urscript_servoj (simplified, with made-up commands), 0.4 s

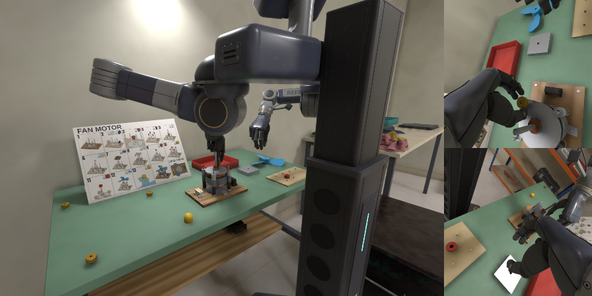R joints 72 96 -91 112 131 -76 -76, 319 -193 151, 0 0 -100, -34 94 0, 40, tips 15 19 124, 24 74 125, 6 74 125, -10 41 66, -21 39 59. L joints 34 104 -99 125 70 -54 51, 353 29 121, -3 11 -99, -65 75 11, 24, tips 15 -27 124, 24 -67 125, 6 -66 125, -10 -42 60, -22 -40 55. Torso joints 527. Base. Camera -312 503 388, 78 -58 -26, -60 -80 -2
right: servoj([1.2649, 1.6754, -1.5918, 1.9576, 2.2827, -1.3185, -1.3286])
right: rq_move(149)
right: set_thumb([0.015, 0.019, 0.124])
right: set_index([0.024, 0.074, 0.125])
right: set_middle([0.006, 0.074, 0.125])
right: set_ring([-0.010, 0.041, 0.066])
right: set_little([-0.021, 0.039, 0.059])
left: servoj([0.5967, 1.8175, -1.7357, 2.1842, 1.2192, -0.9460, 0.8872])
left: rq_move(190)
left: set_thumb([0.015, -0.027, 0.124])
left: set_index([0.024, -0.067, 0.125])
left: set_middle([0.006, -0.066, 0.125])
left: set_ring([-0.010, -0.042, 0.060])
left: set_little([-0.022, -0.040, 0.055])
set_torso([0.527])
set_base([0.000, 0.000, 0.0000])

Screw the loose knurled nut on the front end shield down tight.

right: servoj([1.2655, 1.6742, -1.5934, 1.9578, 2.2813, -1.3176, -1.3298])
right: rq_move(150)
right: set_ring([-0.010, 0.041, 0.065])
right: set_little([-0.021, 0.039, 0.060])
left: servoj([0.2962, 1.8140, -1.7430, 2.1493, 1.1622, -1.4720, 1.8344])
left: rq_move(191)
left: set_index([0.024, -0.066, 0.125])
left: set_ring([-0.010, -0.040, 0.064])
left: set_little([-0.021, -0.039, 0.057])
